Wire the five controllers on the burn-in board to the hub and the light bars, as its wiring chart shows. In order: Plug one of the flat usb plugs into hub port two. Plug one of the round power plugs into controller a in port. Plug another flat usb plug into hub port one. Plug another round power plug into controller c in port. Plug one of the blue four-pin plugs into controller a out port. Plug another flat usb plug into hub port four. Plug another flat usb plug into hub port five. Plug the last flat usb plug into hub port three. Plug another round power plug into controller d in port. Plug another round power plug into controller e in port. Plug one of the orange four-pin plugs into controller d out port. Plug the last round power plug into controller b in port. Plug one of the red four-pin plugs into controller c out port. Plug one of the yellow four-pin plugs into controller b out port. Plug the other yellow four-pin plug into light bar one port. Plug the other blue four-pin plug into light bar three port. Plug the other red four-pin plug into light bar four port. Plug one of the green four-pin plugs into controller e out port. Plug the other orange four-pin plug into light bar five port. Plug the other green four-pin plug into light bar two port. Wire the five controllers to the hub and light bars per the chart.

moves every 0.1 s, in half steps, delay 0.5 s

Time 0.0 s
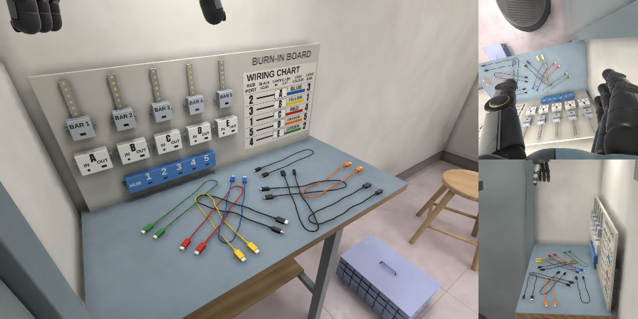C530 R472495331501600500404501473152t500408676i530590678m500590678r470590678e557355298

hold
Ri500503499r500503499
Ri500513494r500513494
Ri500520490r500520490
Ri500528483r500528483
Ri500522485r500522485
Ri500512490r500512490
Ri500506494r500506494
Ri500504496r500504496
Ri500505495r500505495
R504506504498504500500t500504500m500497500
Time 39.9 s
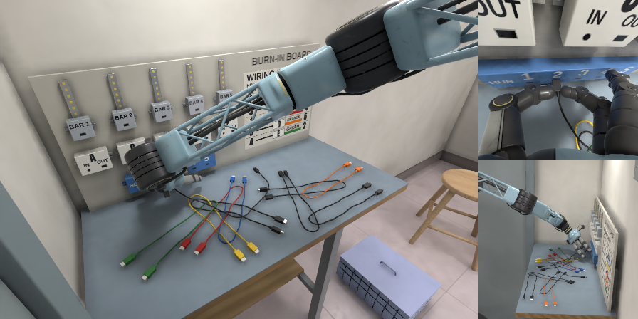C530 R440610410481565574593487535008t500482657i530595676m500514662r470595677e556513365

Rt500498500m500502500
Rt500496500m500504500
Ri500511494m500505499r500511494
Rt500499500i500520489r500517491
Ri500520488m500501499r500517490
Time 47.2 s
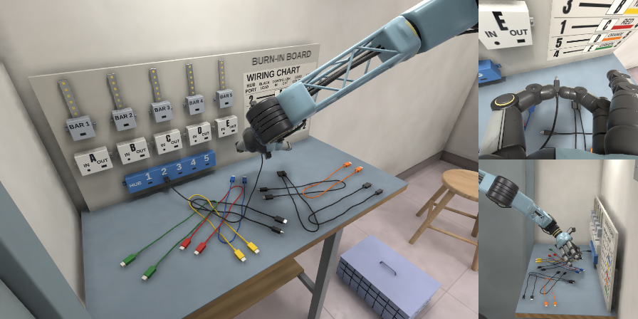C530 R514590431497563578598486516004t500484659i530598675m500511659r470595676e616487381

R432452446500494500500t500519486i500498501m500474482r500498501
R430452446500492500500t500516488i500495502m500478486r500496502e448484504
R434452446500492500500t500513490i500493503m500483490r500495502e450488502
R434452448500492500500t500511492i500497501m500487493r500497501
R432452448500492500500i500501500r500501499
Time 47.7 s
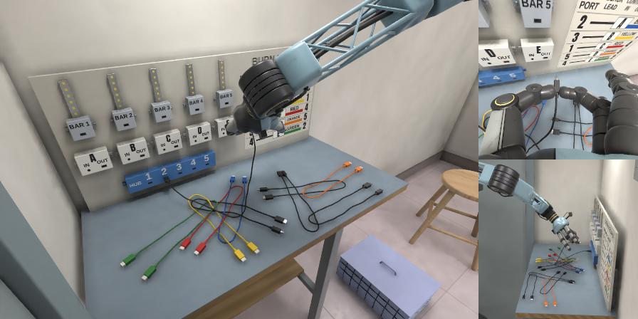C530 R505571420491563577596485524004t500484659i530595676m500511659r470594677e613475383

R430452446500494500500i500503499
R432454446500494500500e438488496
R430464448500494500500i500502499m500486492r500503499e436496494
R426476450500496500500e430500492
R420488450500496500500e416506486
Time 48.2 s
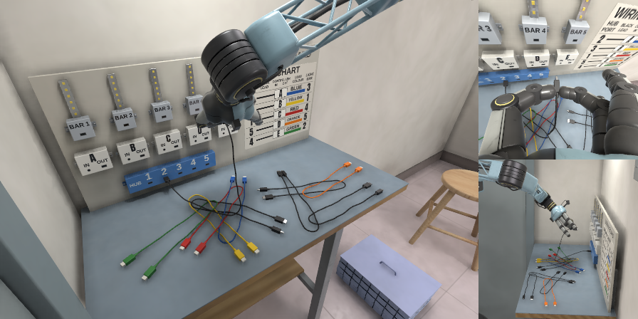C530 R487558406485563577594485530004t500484658i530590678m500511660r470590678e599470383

R418498448e412514482
R418506448e410518478
R416510450e410522474
R414510450
R416512450
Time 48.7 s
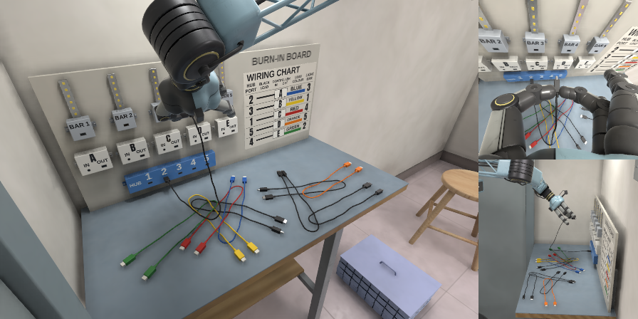C530 R468548392481562576593485535004t500484658i530593677m500511660r470594677e582467382

R418516454498498506500t500512492i500501499m500485491
R420522464494498512500e444534472
R426536482488496520500e476550484
R430550496482492530500t500514490i500501500m500481488
R434562512476490542500t500516489m500478486
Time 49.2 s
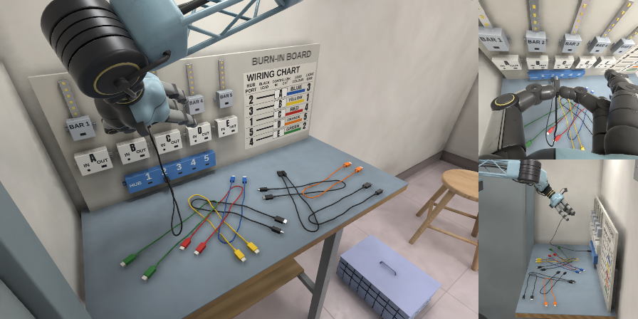C530 R446549378481563576592485536004t500484658i530593677m500511660r470594677e557471375

R438570520474490548500t500518487m500475483
R442574526474490548500t500520485m500472480e558596504
R444574526476488546500t500521483m500469477e558598498
R454566526482490538500e544586492
R464558528488492530500t500523483m500468477
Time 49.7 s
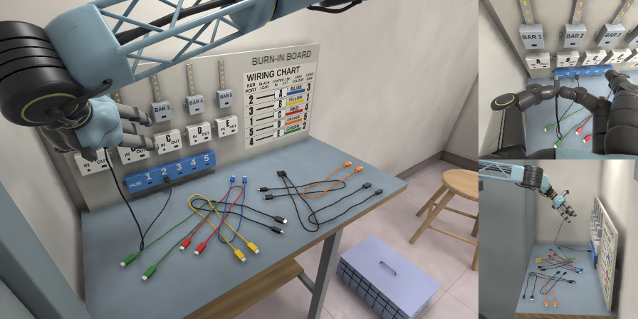C530 R424558370471566570592500538004t500484658i530594676m500511660r470594677e545482369

R474546528494494518500
R482536526496498508500
R490522522498498504500
R494512516
R498504510t500522483i500499500m500469477
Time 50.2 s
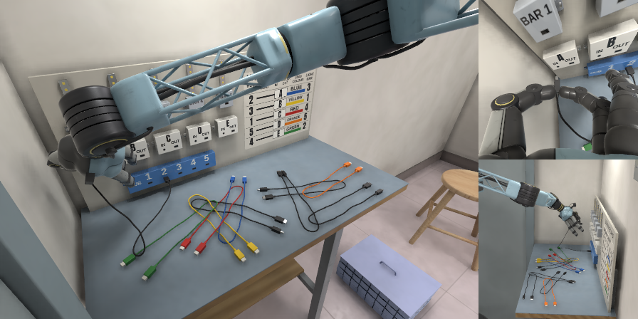C530 R408575374444563553583540540004t500484658i530595676m500511660r470594677e555504368

R498502504t500519486i500496502m500473482r500496501
Rt500516489i500492503m500478487r500494502
Rt500513491i500494502m500483490r500494502
Rt500512492i500499500m500484491r500499500
Ri500504499r500503499
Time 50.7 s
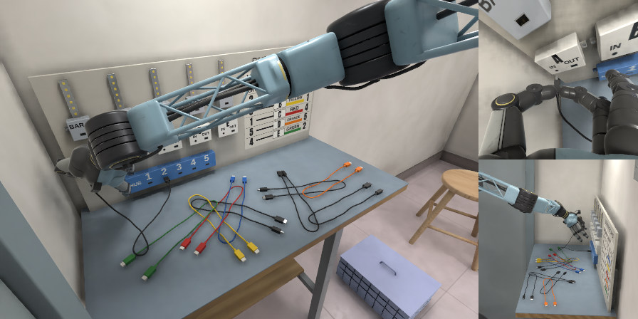C530 R402585381436559549577550540003t500485659i530595676m500511660r470594677e556511366

R502500500502502498500
R506504502506504488500i500504499r500504499
R510508504512508474500
R512512508518512460500t500513491i500501499m500482490r500502499
R516516508522514452500t500515489i500501499m500479487e412460468
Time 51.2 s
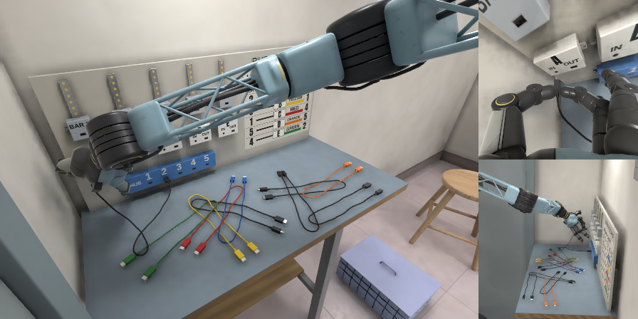C530 R402585382436559548577551540003t500485659i530588679m500511661r470589678e555511366

R518516508524514448500t500517488m500476484e406470456
R518516508524514450500t500519486m500473481
R512510504518512464500t500521484m500470478
R506506504510508478500t500523483m500467475
R500502512t500522484m500469477
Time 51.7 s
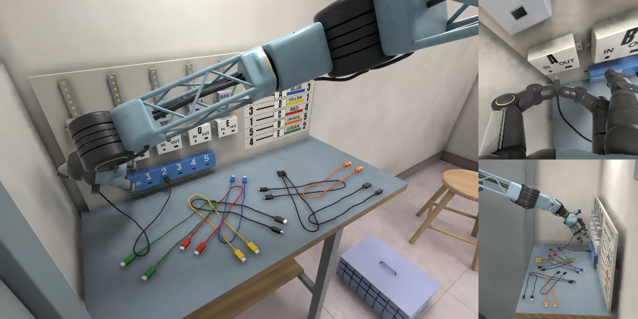C530 R404587383449564557586534539003t500485659i530594677m500511661r470594677e547505364

R492500518502502496500t500519486i500496502m500473481r500496502
R490498516t500515489i500492503m500477486r500492503
R492496510t500512491i500494502m500483490r500494502
R498490504t500512492i500499500r500499500
R502488500i500504499r500504499
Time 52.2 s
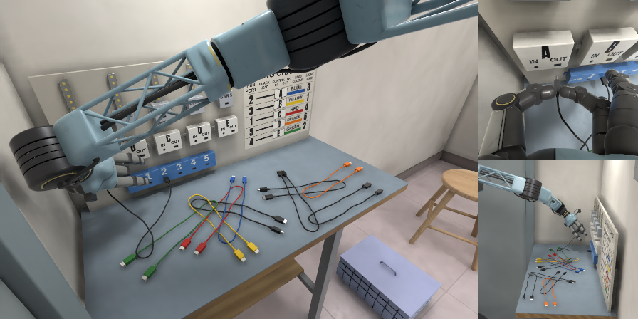C530 R408591386478566572594495533003t500485659i530594676m500511661r470594676e528500354

R502488498
R500490498i500504499r500504499
hold
hold
R504500494
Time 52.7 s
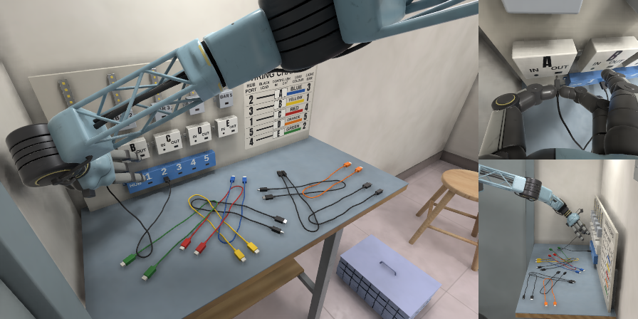C530 R406590389480566573594493532003t500485659i530588679m500511661r470588679e526499352

R508500490
R510500486
R508496486
R504492486496498506500
R500488488492496514500
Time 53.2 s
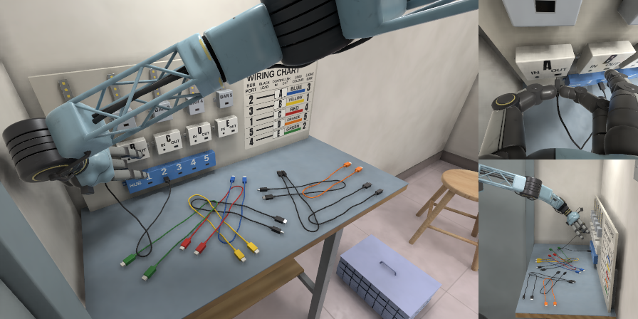C530 R406588389480566573594493532003t500485659i530594677m500511661r470593677e526498353

R500482488488494526500t500512491i500501499m500481488r500501499e554508536
R498476482484492534500t500511492m500483490e572514542
R498474476480490540500t500512491m500481488
R496472474478488542500t500515490m500478486
R494476478480488540500t500517488m500475482
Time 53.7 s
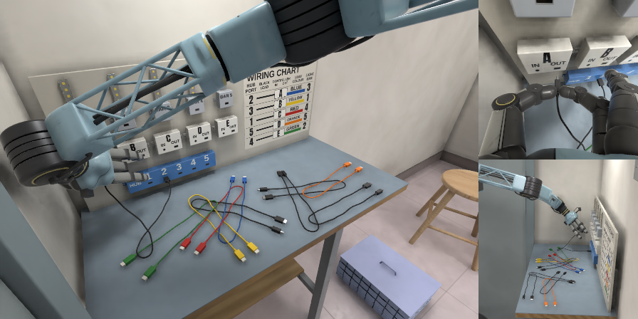C530 R408588385478566572594495533003t500485659i530594677m500511661r470593677e528498355

R492486486482490536500t500519487m500472480
R490502498488492526500t500520485m500469477
R488514510494494518500t500522483m500467473
R488520516
R488520518498498504500e498522492
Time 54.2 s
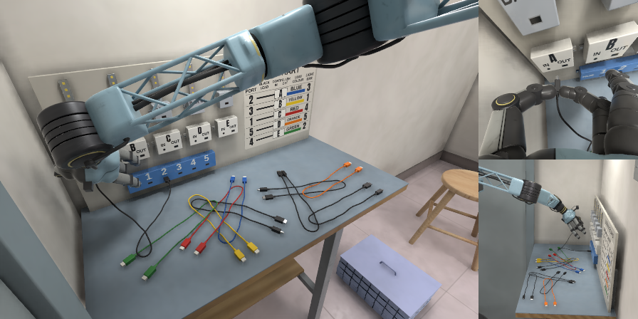C530 R407582379453566559588528538003t500485658i530594676m500511661r470594676e546501365

R490516514t500521484i500499500m500468475
R496512512t500518487i500496502m500472480r500496502
R498502506t500515489i500494502m500477484r500494502
R500500502t500512492m500482489
R500500502t500511492i500499500m500483489r500499500
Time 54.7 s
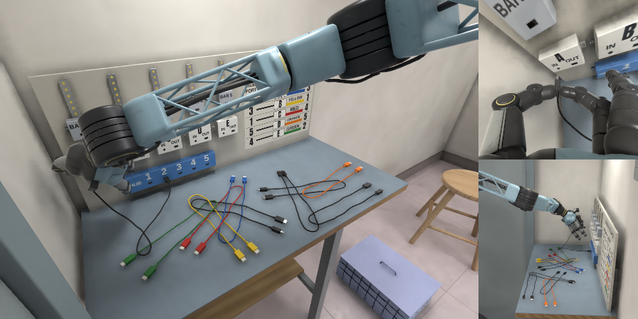C530 R403582379438560550578549538003t500485659i530595676m500511661r470594676e555508367

Ri500503499r500503499
hold
Ri500504499r500504499
hold
R498500504500498502500
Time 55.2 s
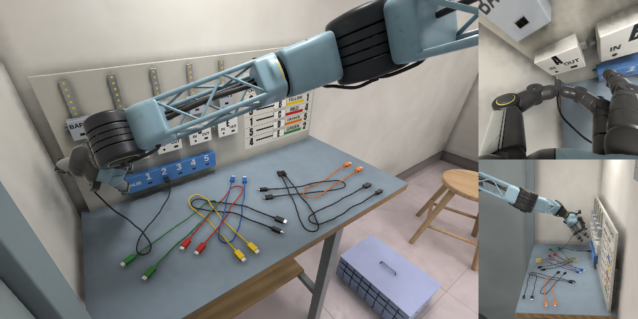C530 R402585381437560549577550539003t500485659i530589678m500511661r470589678e555510366

R496500508500496504500
R496500508500498504500
R496498506
R496498506
R498500506
R498500508
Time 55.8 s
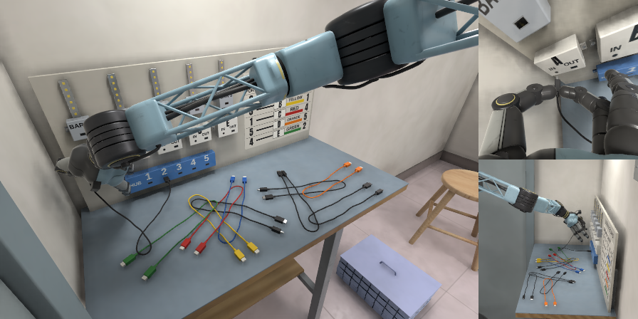C530 R402585382436560549577550539003t500485658i530594677m500511661r470594677e555510366

R496500508
R496500508t500513492i500501500m500479486
Rt500515490m500476483
Rt500517488m500473480
Rt500519487m500470477
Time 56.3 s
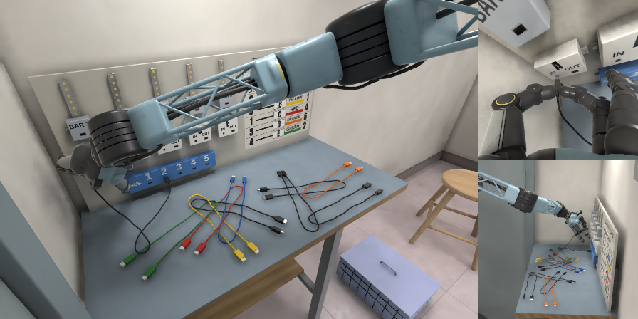C530 R400585383435559548576552540003t500485658i530594677m500511661r470594677e555510366

R500500506t500522484m500466472
R502500502
R504500496
R506500492
R508500492t500521485i500499500m500468474
R506500494t500518488i500497501m500472479r500496501
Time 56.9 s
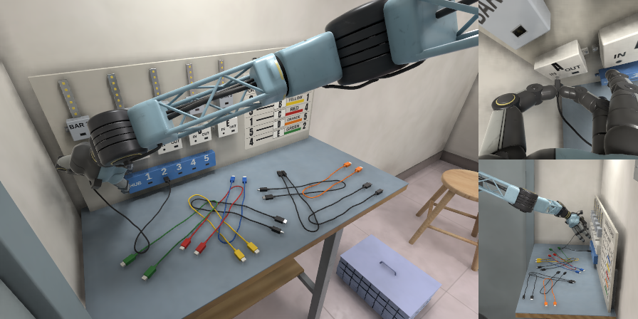C530 R400585384435559548576552540003t500485658i530595677m500512661r470594677e555510366

R502500494t500514490i500495502m500476483r500494502
Rt500511493i500495502m500481488r500494502
Ri500498501m500482488r500499500
Ri500501499r500503499
hold
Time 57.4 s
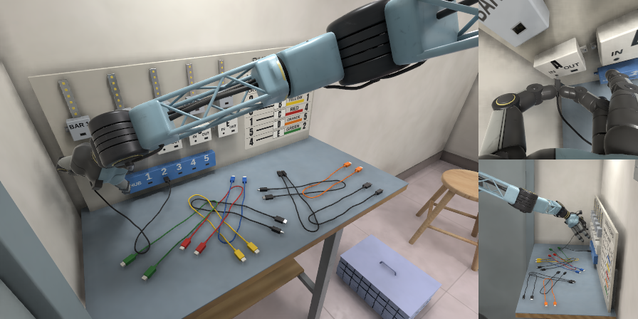C530 R401585383435559548576552540003t500485659i530595677m500511661r470594677e556510366

R500498500500498500500i500503498r500504499
R500498504496492502500
R500500506492488504500
R500500508t500512492i500502500m500480487r500501499
R498500508498496500500i500501500m500481487
R496500506t500511493m500482488
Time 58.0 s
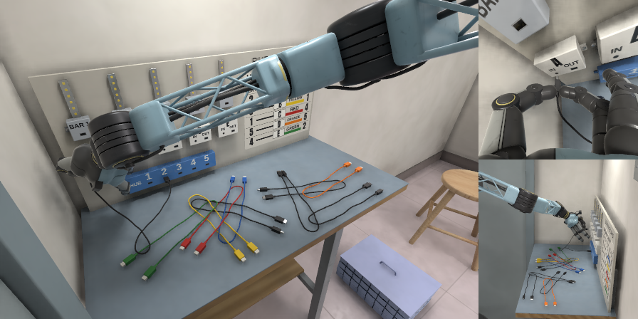C530 R401585382435559548576552540003t500485659i530591678m500511661r470591678e556511366

R496498506
R498498508
R496500508
R496500508t500513492m500479486
Rt500515490m500476482
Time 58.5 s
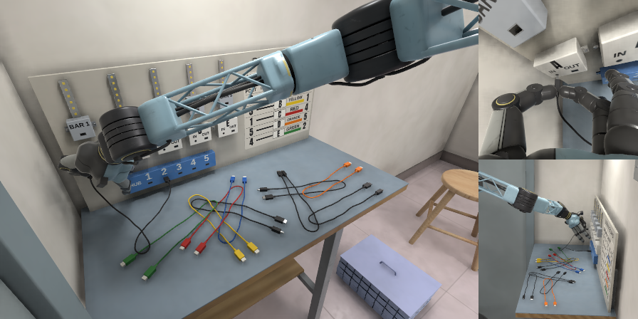C530 R401585383431559542573554543003t500485659i530595676m500511661r470594677e558509368

Rt500517489m500473480
Rt500519487m500470477
Rt500522484m500466472
R498500510
R496502514
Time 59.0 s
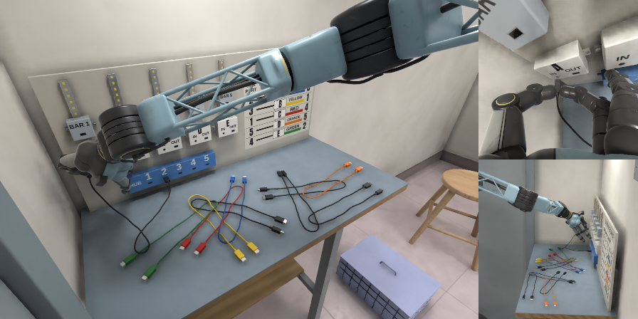C530 R400585384431559542572554543003t500485659i530594677m500511661r470594676e557508368

R494502516
R494502518
R494502518500504498500
R494502518500504496500
R496502514500504494500
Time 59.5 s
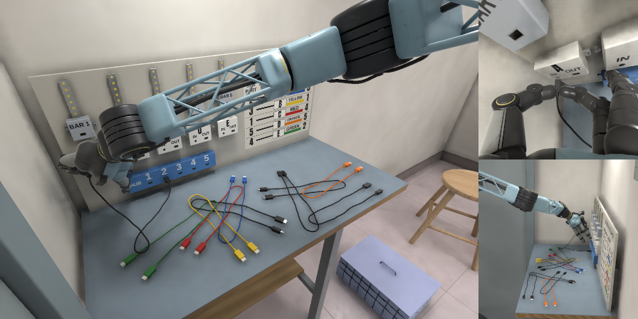C530 R400585384431559541572554543003t500485659i530594677m500511661r470594676e557508368

R496502514500504496500
R496502514500504498500
hold
hold
R498502506
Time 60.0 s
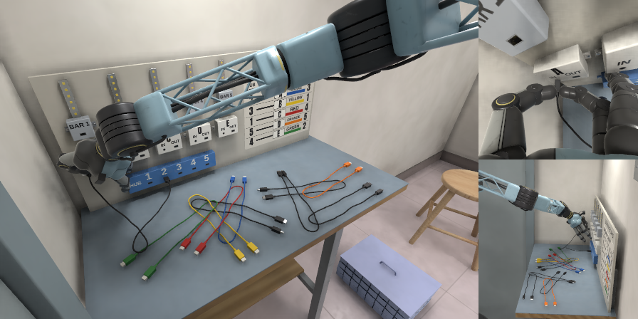C530 R399585386432561542574553542003t500485658i530594677m500512661r470594676e556507367

R500500500t500517489m500472480
R500500498t500506497m500489495
Rt500499500m500499500
Rm500501500
Rt500499500
Rt500498500m500502500
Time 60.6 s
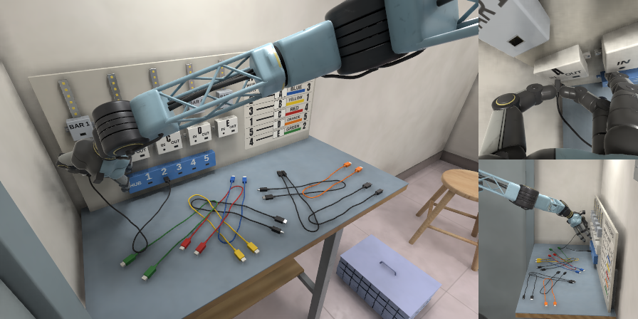C530 R399585386434562543575552541003t500485658i530594677m500512661r470594676e554506367

Rt500496500i500502499m500505500r500502499
Rt500494499i500511494m500508499r500511494
Rt500496499i500519489m500506499r500517491
Ri500520488m500503499r500521487
R502498500i500518488r500515490
R508492498t500497500i500513491m500503500r500511492
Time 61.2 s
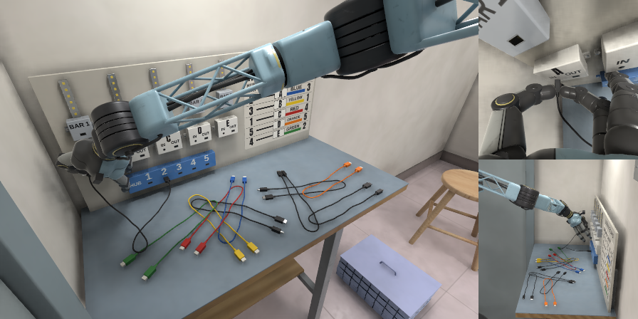C530 R399585385434562543575552540006t500484659i530594677m500513661r470594676e554506367

R516484494i500508493r500507495
R528476488502498498500i500504496m500502500r500505497e530492514
R538474484502492498500i500502498r500504497
R548476482500482496500r500503498
R556480484502472494500
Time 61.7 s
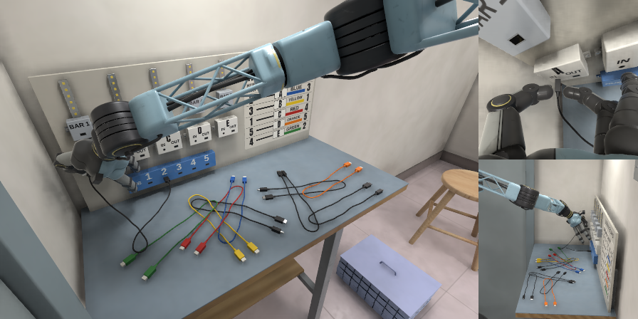C530 R399585385434562543575552540016t500479658i530615664m500519660r470615664e554506367

R560486486504460492500
R562494484504450492500
R560498486504450492500e552408530
R556500488504452492500e532404522
R552500490504454492500e512386516
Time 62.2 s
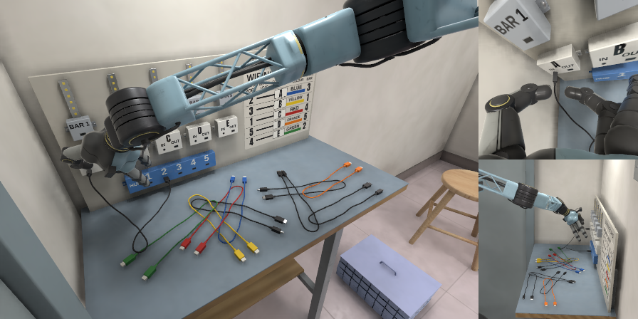C530 R409579381432562538572550548021t500477658i530624657m500521660r470624658e563502372

R550500488504456494500e486368508
R550500488506456494500e466360496
R552498490508454494500
R556500488508450494500
R560500490508448494500
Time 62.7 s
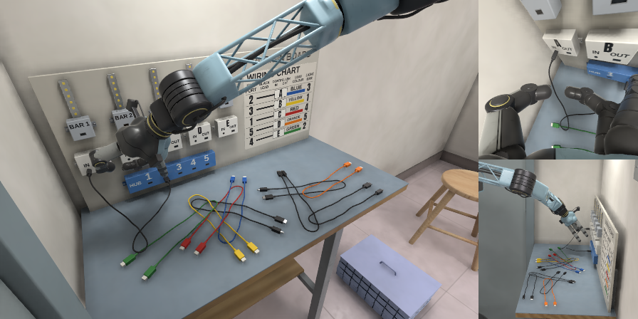C530 R424577377425565512549542576021t500477658i530624657m500521660r470625657e578483380

R562500490510444496500
R564506490510442496500
R562514492510442496500
R560520494510442498500
R560524496510442500500
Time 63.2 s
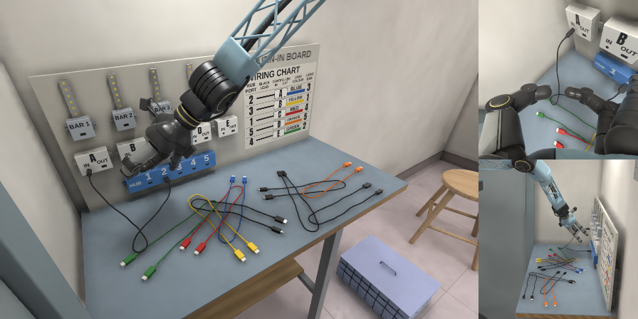C530 R439578373428568486515535593021t500477658i530624657m500521660r470625657e572452379

R562526498510442502500
R562528498510444504500
R560528498510444504500
R560530498508442504500e472524494
R558528498508442506500
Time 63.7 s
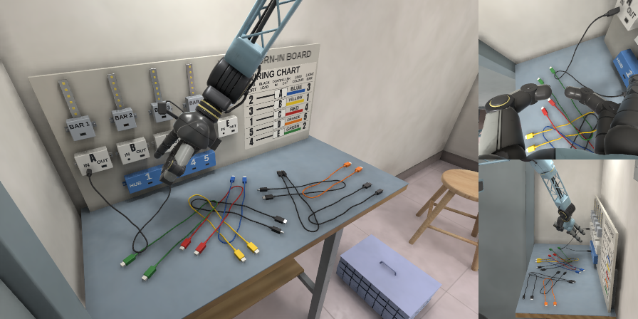C530 R456581371443571460467525591021t500477658i530624657m500521660r470625657e563440375

R558528496508442506500
R560528496506442506500
R560528496506444508500
R558530498504444508500
R558528500504442508500
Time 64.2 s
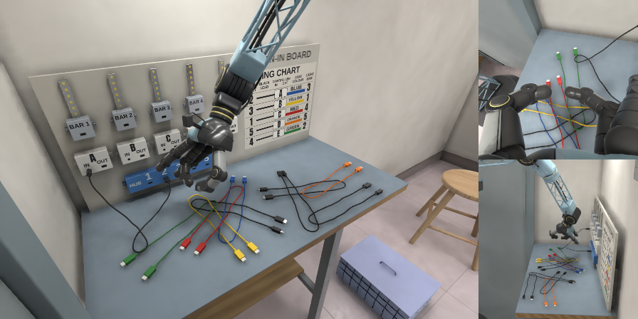C530 R473588370465573442425515564021t500477658i530624657m500521660r470625657e559445375

R556528506502442508500
R554528512500442510500
R552528522500444510500
R552528528500444508500
R552528530498442508500
